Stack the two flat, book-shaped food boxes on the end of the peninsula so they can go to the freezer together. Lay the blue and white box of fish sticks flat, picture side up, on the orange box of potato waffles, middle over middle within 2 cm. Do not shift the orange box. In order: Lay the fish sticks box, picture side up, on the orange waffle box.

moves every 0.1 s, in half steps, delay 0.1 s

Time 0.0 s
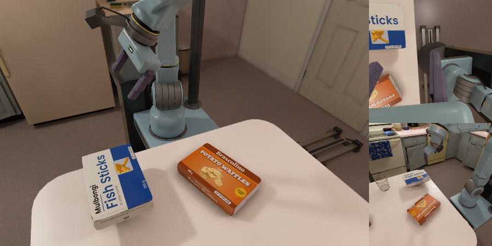C539 R463561371443582499447465577072e486521453

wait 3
Re510500502
hold
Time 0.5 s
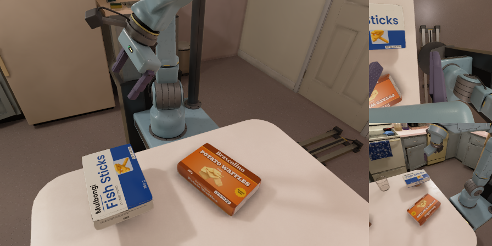C539 R463561371443582499447465577072e487521453

hold
Re510500500
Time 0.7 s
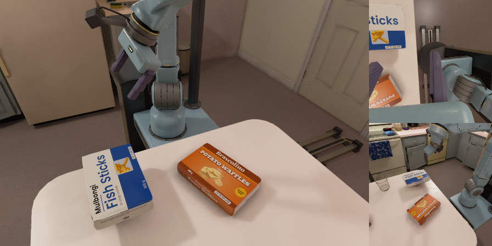C539 R463561371443582499447465577072e487521453

hold
Re512500500
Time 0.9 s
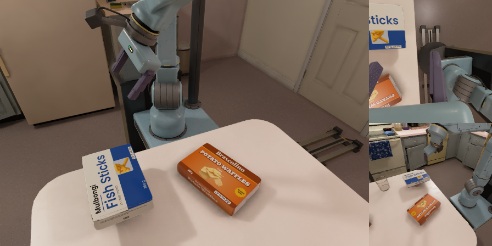C539 R464561371443582499447465577072e489521453

hold
hold
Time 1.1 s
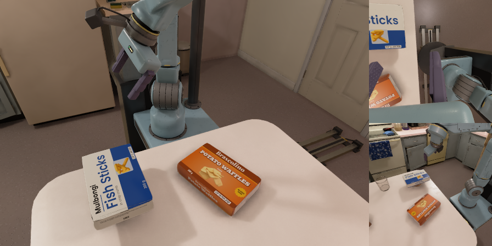C539 R463561371443582499447465577072e490521453

R496502499498498502500e509500506
R492504497493496503500
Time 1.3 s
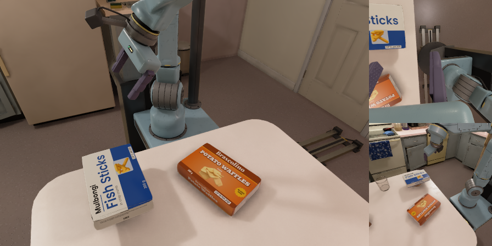C539 R463561371443582498447465577072e491521454

R483506495489492508500
R473512492481486515500
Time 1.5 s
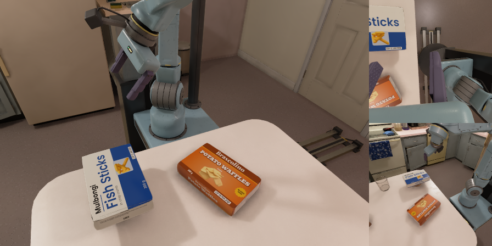C539 R462562371441581495446466577072e491522456

R467518489475482516500
R463520488472480514500
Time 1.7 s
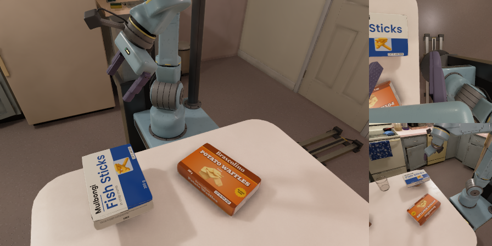C539 R459563370437576485444469577072e492522460

R459526488470480511500
R459534490468480509500
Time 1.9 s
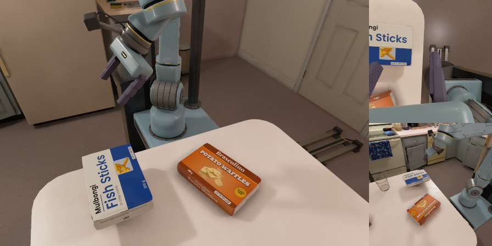C539 R454566368435571472440474576072e493523465

R457542489467480505500
R457550491466480499500
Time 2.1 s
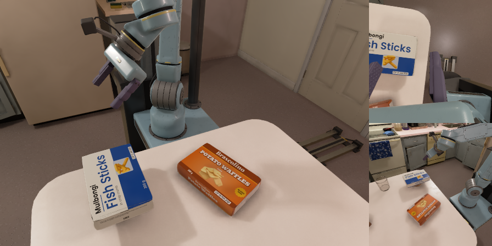C539 R450570367435564459435481574072e493523468

R457558491467482489500
R461562492471484481500
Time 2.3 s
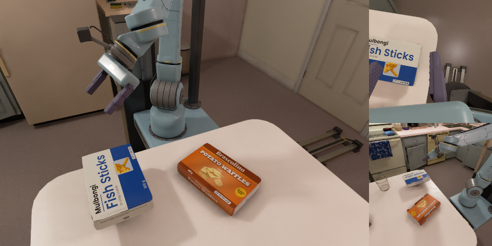C539 R445576366439559447430492571072e493523470

R467560493473486478500
R470558495478488474500
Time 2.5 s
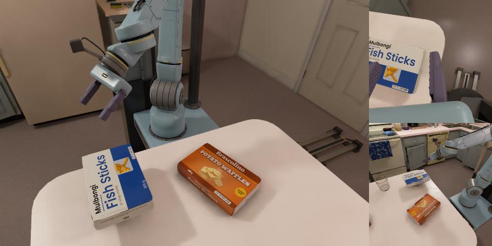C539 R441582365447557438426504567072e493523468

R476556496483490469500
R482552497485490467500e500494451
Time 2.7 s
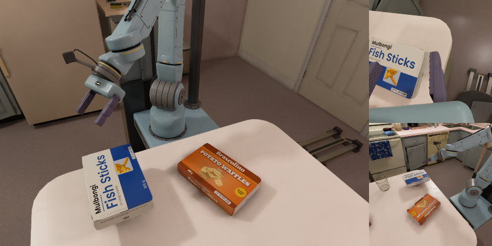C539 R438588365455557431424517563072e493522464

R486548498485490465500e492494448
R488544496487490466500e475496452
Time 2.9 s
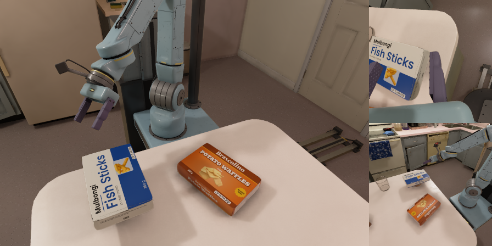C539 R436594365465558426425530559072e492522459

R488542496489490464500
R493536495489488464500
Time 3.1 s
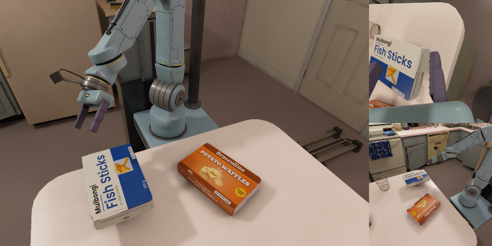C539 R434599364476558422428543555072e488521454

R495534495489488464500
R497532495491488464500
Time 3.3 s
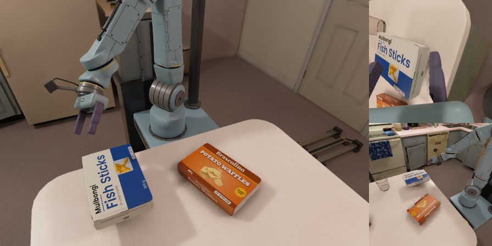C539 R434603364488558419433555549072e484521448

R499528496493488467500
R501526496493486465500
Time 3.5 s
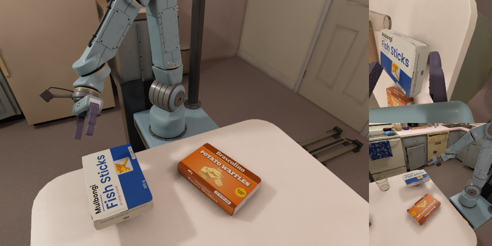C539 R433606363499556417438565545072e479522442

R503524496493486465500
R503522496493484465500
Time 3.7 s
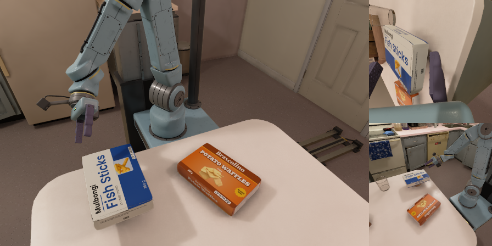C539 R433609363511553416446574540072e473523436

R505520495493484467500
R505518495493482468500
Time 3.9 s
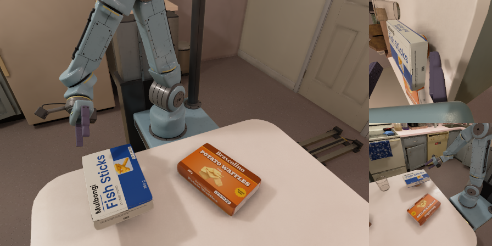C539 R434611363522549416454581535072e467525430

R507516497493480468500
R507514497493478468500
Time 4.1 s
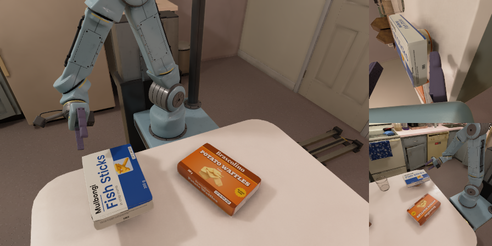C539 R434613362534543416461587529072e461528425

R509512495494476471500
R509510495494474473500
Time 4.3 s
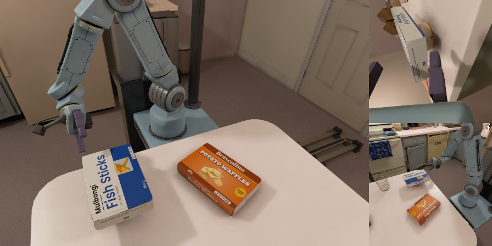C539 R435615362546536419470592524072e454531421

R509508497494474475500
R508506499495476479500
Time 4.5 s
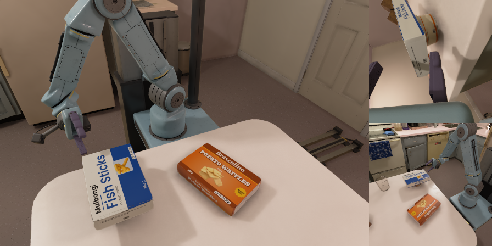C539 R436616361557530423477595519072e448535418

R508504499497480483500
R504502499498486489500
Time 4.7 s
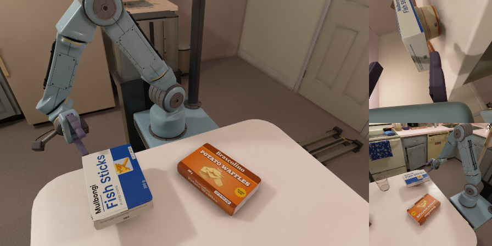C539 R437616361565524428482597516072e444537416

R502502498499492496500
hold
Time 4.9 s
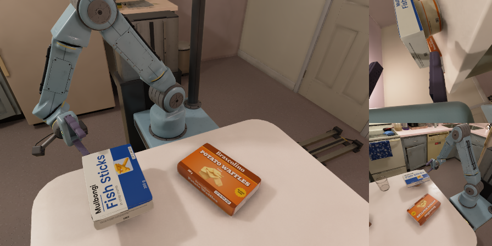C539 R437617361569521431485598515072e443538415

hold
R500498500500500500500
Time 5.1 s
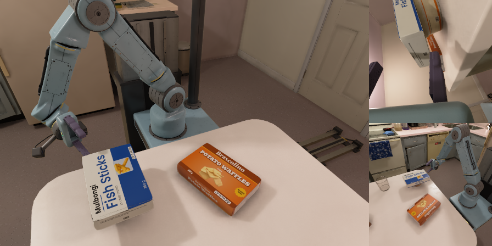C539 R438617361570521432485598514072e443538415

hold
R500500500
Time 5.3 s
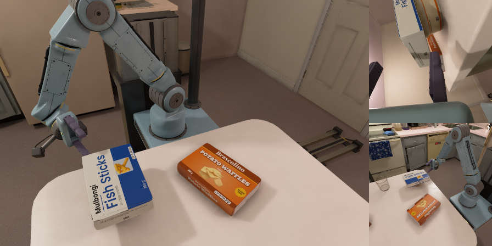C539 R438617361570521432485598514072e443538415

R503506496
R509514491502500500500
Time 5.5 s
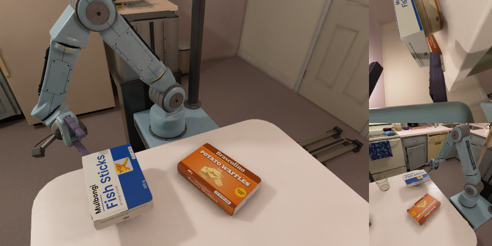C539 R438617361570521432485598514072e443539415

R519518483504500503500
R531514472
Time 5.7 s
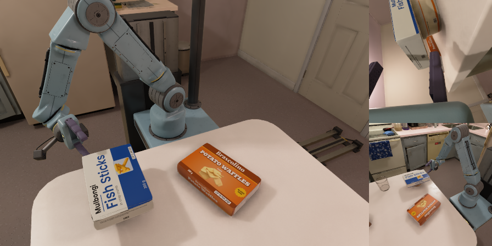C539 R440619359570522432484597516072e443539413

R538508465502500502500
R540504464
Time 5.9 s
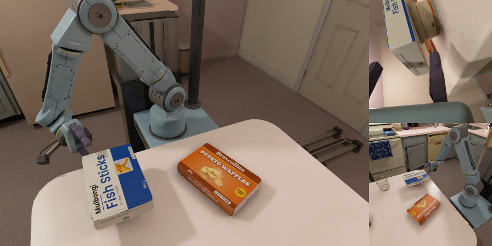C539 R444620355570523432483597516072e445539411

R533500469502500502492
R524500477
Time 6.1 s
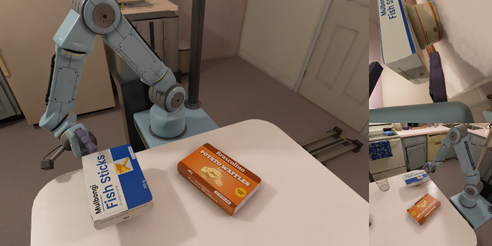C539 R448620351569524432483597517071e447539410

R514496486496500497475
R507488493490500488500
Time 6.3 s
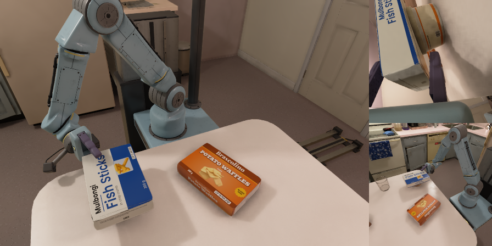C539 R449620350570523432483597516057e448539409

R500484498488500486475
R498484500491500491500
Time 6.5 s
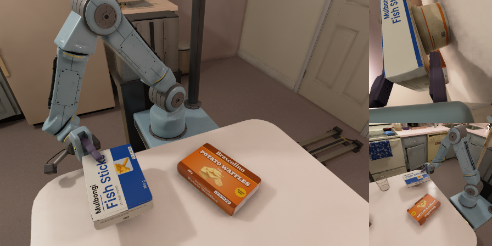C539 R450618349571516431489599511041e446540409

R500484500493500493500
R500482500493500493500
